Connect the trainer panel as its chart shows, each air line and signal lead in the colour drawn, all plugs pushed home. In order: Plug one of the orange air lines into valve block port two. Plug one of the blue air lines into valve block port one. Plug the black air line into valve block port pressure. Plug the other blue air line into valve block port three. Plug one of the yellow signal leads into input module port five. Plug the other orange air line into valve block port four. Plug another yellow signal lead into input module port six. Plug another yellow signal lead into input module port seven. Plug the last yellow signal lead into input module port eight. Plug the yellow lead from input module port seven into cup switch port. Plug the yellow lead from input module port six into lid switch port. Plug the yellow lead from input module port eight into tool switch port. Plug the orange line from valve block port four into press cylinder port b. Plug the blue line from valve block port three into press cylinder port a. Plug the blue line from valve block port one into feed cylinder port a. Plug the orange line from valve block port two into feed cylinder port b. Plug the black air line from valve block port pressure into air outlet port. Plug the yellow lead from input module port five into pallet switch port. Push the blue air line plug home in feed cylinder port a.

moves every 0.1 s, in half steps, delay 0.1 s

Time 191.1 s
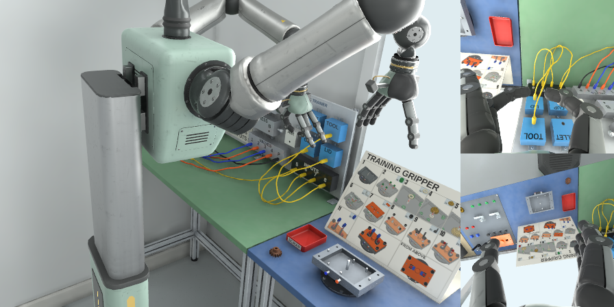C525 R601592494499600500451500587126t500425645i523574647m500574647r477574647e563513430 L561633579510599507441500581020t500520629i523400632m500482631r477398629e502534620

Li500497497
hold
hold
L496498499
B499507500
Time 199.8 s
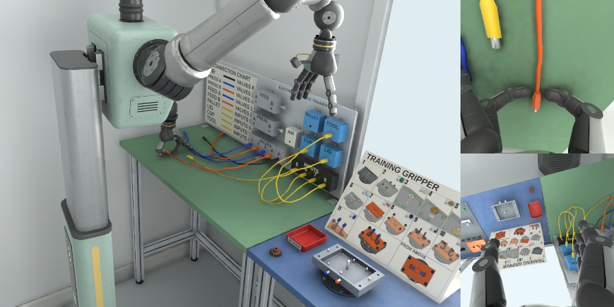C525 R565592541499600500451500587126t500425645i523574647m500574647r477574647e527513478 L445711691500600510427506432019t500519627i523397629m500482630r477398629e397583697

Lt500499502m500503500
Lt500497502m500505500
hold
Lt500497502m500505501
Lt500498502m500504501
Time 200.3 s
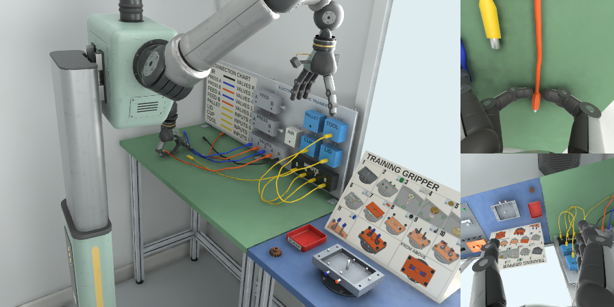C525 R565592541499600500451500587126t500425645i523574647m500574647r477574647e527513478 L445711691500600510427506432012t500516627i523397629m500487630r477398629e397583697

Lt500498502m500504501
Lt500498501m500505500
Lt500497501m500505500
Lm500505500
Lt500499500i500501501m500504498r500501501
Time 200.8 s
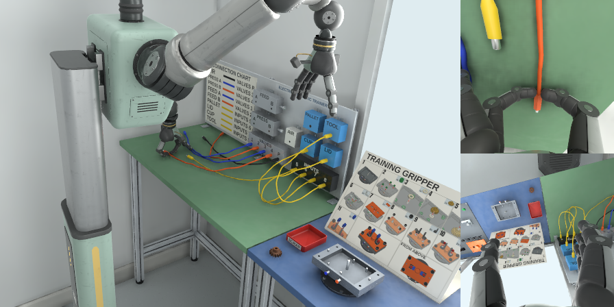C525 R565592541499600500451500587126t500425645i523574647m500574647r477574647e527513478 L445711691500600510427507432004t500514627i523397629m500492630r477398629e397583697

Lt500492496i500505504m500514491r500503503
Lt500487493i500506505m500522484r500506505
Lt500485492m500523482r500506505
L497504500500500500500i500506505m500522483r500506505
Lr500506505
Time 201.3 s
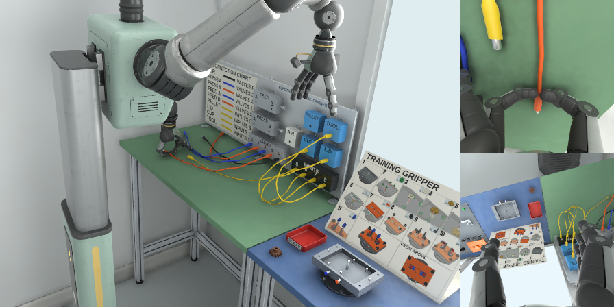C525 R565592541499600500451500587126t500425645i523574647m500574647r477574647e527513478 L446711691501599510427507432001t500512626i523398630m500494629r477404634e397583697

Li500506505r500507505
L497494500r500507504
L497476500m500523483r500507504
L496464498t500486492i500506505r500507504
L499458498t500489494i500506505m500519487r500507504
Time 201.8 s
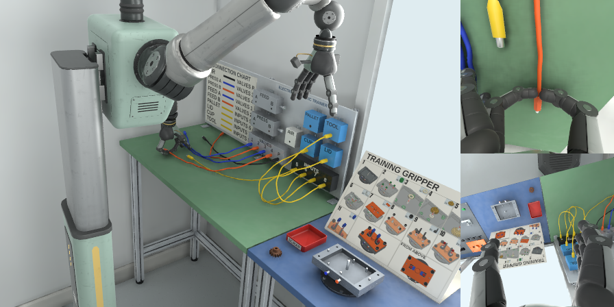C525 R565592542499600500451500587126t500425645i523574647m500574647r477574647e527513478 L445706691500600510427507432000t500512627i523404635m500495629r477415641e394581697

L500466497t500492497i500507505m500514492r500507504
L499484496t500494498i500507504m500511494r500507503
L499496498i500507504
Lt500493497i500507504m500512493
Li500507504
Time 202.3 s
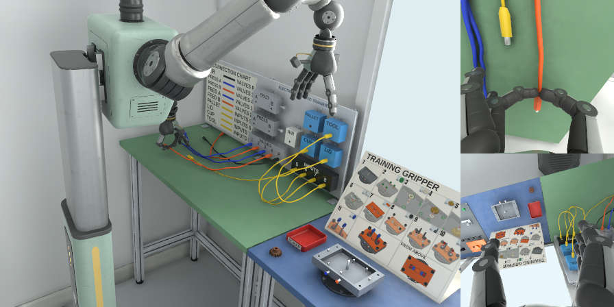C525 R565592541499600500451500587126t500425645i523574647m500574647r477574647e527513478 L445703691500600510427507432000t500512628i523414641m500495630r477423645e392579697

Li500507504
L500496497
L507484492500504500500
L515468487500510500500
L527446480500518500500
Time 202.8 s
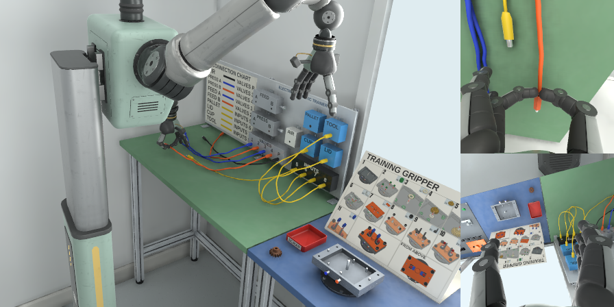C525 R565592541499600500451500587126t500425645i523574647m500574647r477574647e527513478 L447700690501600510425507434000t500512628i523420645m500495631r477423645e392578697

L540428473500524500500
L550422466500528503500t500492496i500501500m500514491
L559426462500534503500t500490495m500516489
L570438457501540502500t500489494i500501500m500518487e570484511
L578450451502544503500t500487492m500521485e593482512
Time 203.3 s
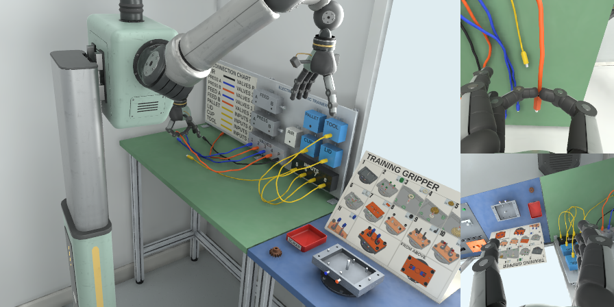C525 R565592541499600500451500587126t500425645i523574647m500574647r477574647e527513478 L464679679503600510407506464000t500512628i523422645m500495630r477423645e400574699

L582458450501546504500t500488493i500501500m500520486
L584460449500546503500t500491495i500503501m500515490r500502501
L584460446501548502500t500493496i500502501m500513492r500501501
L583460447501548502500e602476487
Re502502503 L584460446501548502500i500499500r500499500e606458479
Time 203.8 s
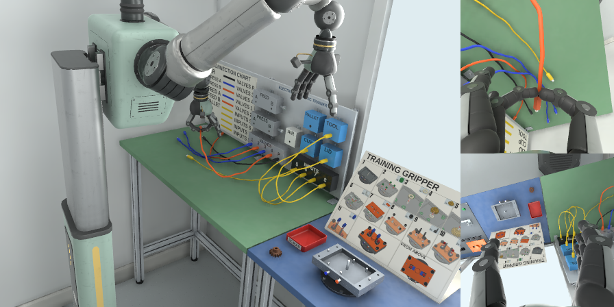C525 R565592541499600500451500587126t500425645i523574647m500574647r477574647e527513478 L486670667504600509400504504000t500512628i523424646m500495631r477424646e427570698

L585460450501546502500e599458473
L587468459501546502500e588470468
L589476470501546502500
L595486485501546502500
L600492499500548500500t500491495m500515490
